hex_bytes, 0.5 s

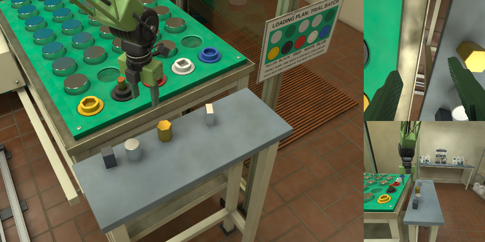R -127 659 718, 0 100 1, 84 1 -54, 58. Base. Camera 755, -3 72 69, 100 4 0

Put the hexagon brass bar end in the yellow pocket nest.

6E5B4C8767FA7FA593712800800800
